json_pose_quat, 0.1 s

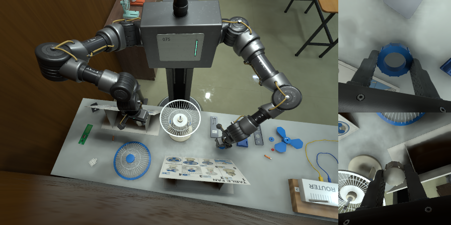R 452 -201 331, 0 0 -100, -27 -96 0, 31. L 492 270 60, 0 0 -100, -27 96 0, 51. Base. Camera 762 -4 1095, -43 -6 -90, -3 100 -5
{"right": {"position": [0.452, -0.201, 0.331], "rotation": [0.001, -0.991, 0.137, 0.002], "gripper": 0.031}, "left": {"position": [0.492, 0.270, 0.060], "rotation": [0.002, -0.138, 0.990, 0.000], "gripper": 0.051}, "base": [0.000, 0.000, 0.000]}

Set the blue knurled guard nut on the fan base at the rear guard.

{"right": {"gripper": 0.000}, "left": {"position": [0.488, 0.257, 0.123], "rotation": [0.001, -0.288, 0.958, 0.000], "gripper": 0.041}}
